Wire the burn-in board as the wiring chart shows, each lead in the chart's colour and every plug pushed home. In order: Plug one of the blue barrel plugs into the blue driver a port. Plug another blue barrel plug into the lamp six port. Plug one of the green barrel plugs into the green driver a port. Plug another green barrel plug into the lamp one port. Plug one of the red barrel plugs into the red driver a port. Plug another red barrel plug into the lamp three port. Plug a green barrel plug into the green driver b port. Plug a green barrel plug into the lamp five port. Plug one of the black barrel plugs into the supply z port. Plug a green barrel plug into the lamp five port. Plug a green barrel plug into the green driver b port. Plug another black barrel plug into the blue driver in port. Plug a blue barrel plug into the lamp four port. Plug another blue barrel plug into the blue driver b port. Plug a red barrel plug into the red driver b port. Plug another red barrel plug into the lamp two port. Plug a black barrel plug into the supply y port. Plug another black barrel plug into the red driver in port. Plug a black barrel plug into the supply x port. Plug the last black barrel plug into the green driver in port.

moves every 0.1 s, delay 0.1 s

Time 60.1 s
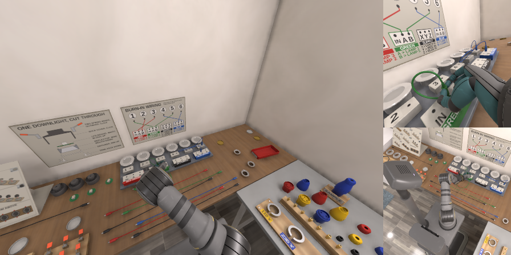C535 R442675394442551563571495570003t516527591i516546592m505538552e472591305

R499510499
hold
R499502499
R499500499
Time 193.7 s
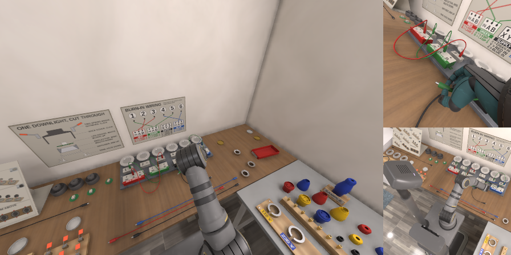C535 R481679380476594475426499567000t514529589i516546591m506537558e499582322

hold
hold
Rm500500498
R500498500501499500500
R500492500507496499500e497494494
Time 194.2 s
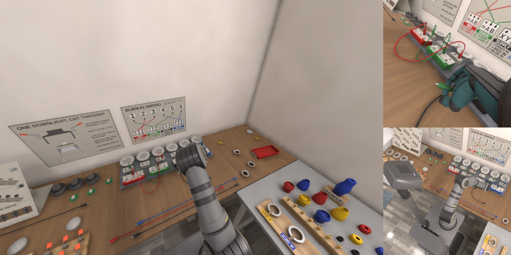C535 R481677380476594474426500567000t514529589i516546591m506537555e499581322

R499484500513492499500
R497478499518489498500
R495475499520487498500
R493475499521486498500
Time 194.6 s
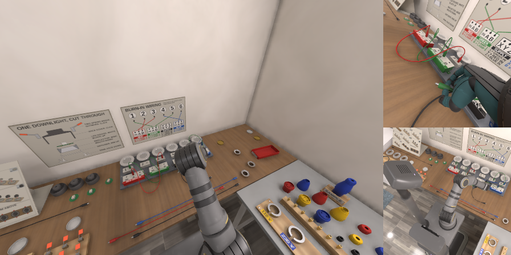C535 R481674381479596482421494562000t514529589i516546591m506537554e498578319

R491476499521486498500
R488477499521486498500
R486478500521487498500
R483479501521486498500
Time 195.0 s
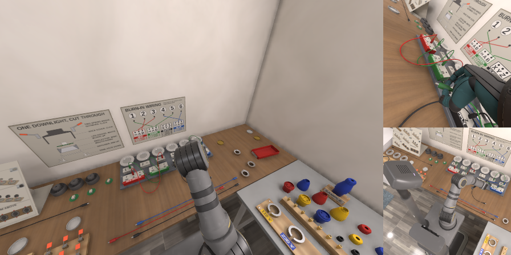C535 R478666381482598502413483547000t514529589i516546591m506537554e499572314

R482481502521486498500
R480483503521486498500
R479485504521487498500
R478488506522487498500
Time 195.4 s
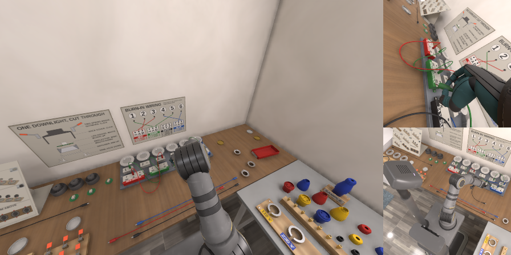C535 R473660382483596522407477529000t514529589i516546591m506537554e500568310

R478490508522487498500
R477493509522486498500
R478495511522486498500
R478498512521486499500
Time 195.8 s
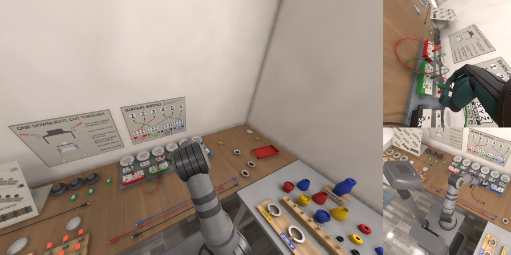C535 R466657385481589541404475509000t514529589i516546591m506537554e499568308

R479500514521487499500
R480503515522487499500
R482506515522487498500
R483509515522487498500
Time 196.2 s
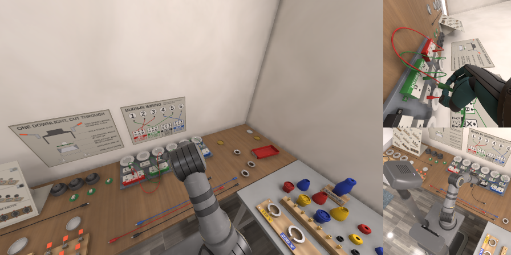C535 R459656389475578557403477489000t514529589i516546591m506537554e496571311

R485512515522486498500
R488516514521486498500
R490519513521487498500
R491522512517489499500e489528516
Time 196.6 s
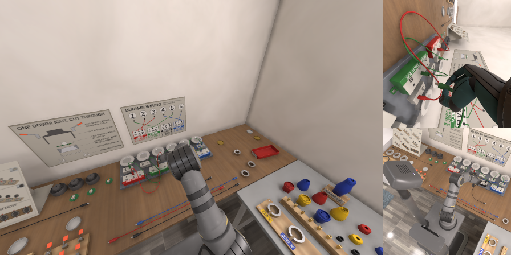C535 R453659394467564569406484470000t514529589i516546591m506537554e493577315

R493525510513492499500
R496525507
R498522504
R500515502
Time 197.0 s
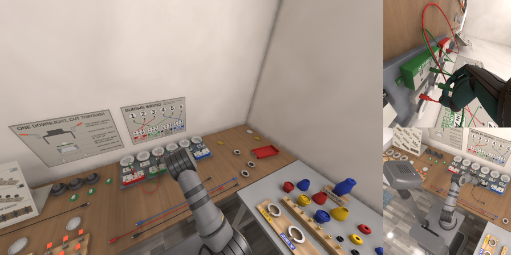C535 R451666398461553575409491459000t514529589i516546591m506537554e491586320

hold
R500503500
hold
hold
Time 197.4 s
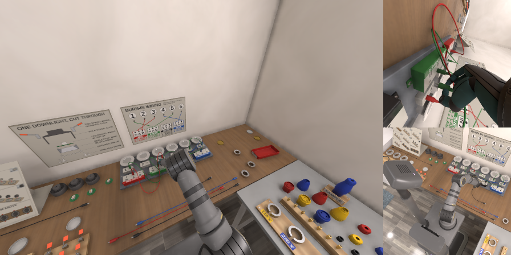C535 R450670398460552575410491458000t514529589i516546591m506537554e490589322

hold
R500503500501500501500
R500506500
R501508500
R501508500
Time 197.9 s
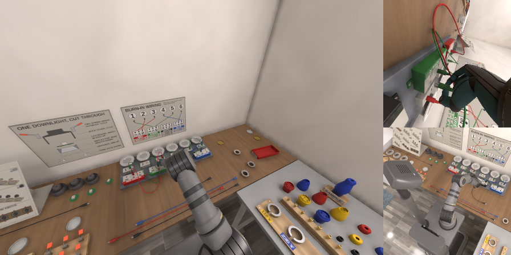C535 R450671398460552576410491458000t514529589i516546591m506537554e490589322

R501507500
R501506500
R501505501
R501504501
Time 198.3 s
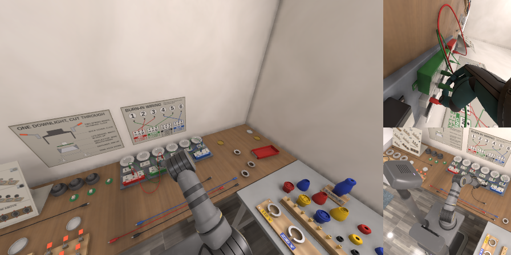C535 R450673398460551576410491458000t514529589i516546591m506537554e490591323

hold
hold
hold
R501503500498500499500t504517490i504483487m500501499
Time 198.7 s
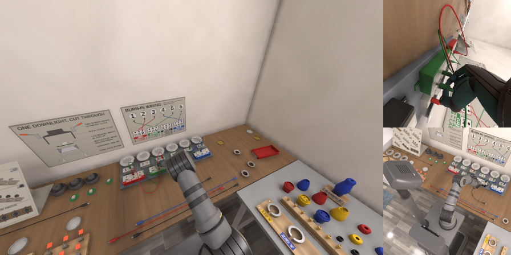C535 R450674399460551576410491458000t513529589i516546591m506537554e490592324

R502503500497500499500t504519489i504482486
R502504501497500499500t505519489
R502506501
R502507501
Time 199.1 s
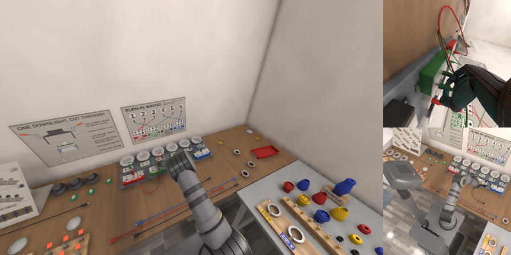C535 R450674398460553575410490458000t513530589i516546591m506538553e490592324

R503509501
R502510501
R502511502t505520489i504481486
R502512502
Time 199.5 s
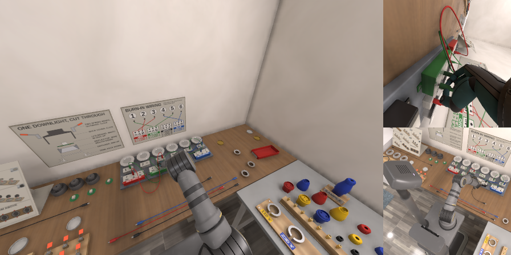C535 R450675399460553574410490458000t512530589i516546591m506538553e490593324

R502512502
R503509501
hold
R502506501
R502503501
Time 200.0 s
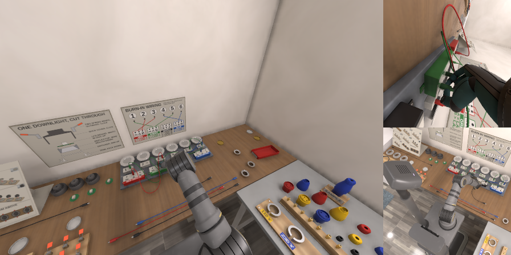C535 R450676399460553574410490458000t511531589i516547591m506538553e490594325

hold
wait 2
R502503500
R501501500t505513493i503486491m500499502
Rt503502499i500498497m500498506
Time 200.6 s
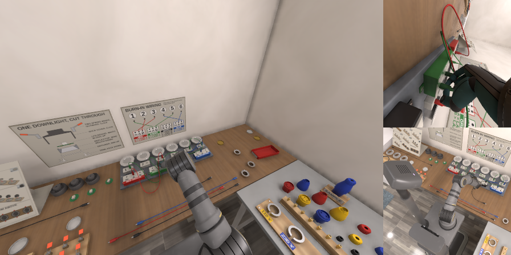C535 R450676399460553574410490458000t512530589i516547591m506538553e490593324

R501499500t503493502i499508500m500500507
R505492495t502492503i499509500m500500507
R510483489499501500500t502492502i499509500m500499504
R519473483498504500500t500497500i499504500m499500503
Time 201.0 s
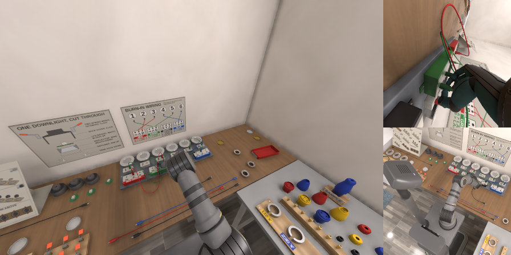C535 R451676398460554574410490458007t514525591i515553591m506537560e490592324

R528469480497509500500i500501500
R536468481495514500500i500499500
R540471482493519500500t500501500
R544475485492522500500
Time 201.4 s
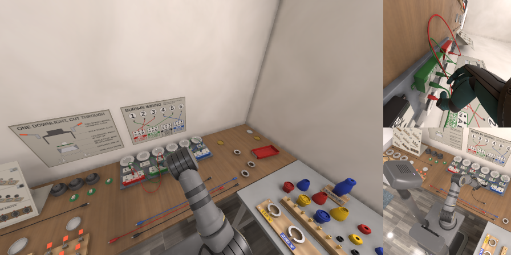C535 R458667393466556576407490466012t514522591i514557591m505537562e492581318

R547479486491523500500
R548483487491524500500
R550486488491524500500
R550490489491524500500
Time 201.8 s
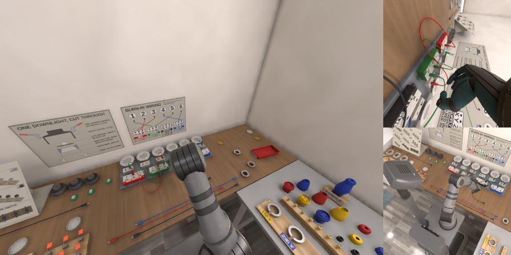C535 R473660388484562577401488490011t514523591i514557591m505537562e498570310

R552493489491524500500
R552497489491524500500
R552499490491525500500
R551503490491524500500e510490487
